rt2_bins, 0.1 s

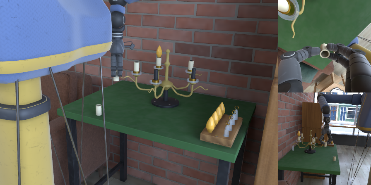R 498 63 173, 0 1 -100, -79 -61 -1, 16, tips 0 -22 158, 15 14 160, -15 18 160. Base. Camera -544 -728 520, 80 51 -32, 54 -84 2

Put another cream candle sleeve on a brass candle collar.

0 133 112 138 128 128 128 253 128 128 128 128 128 128 128 128 128 128 128 128
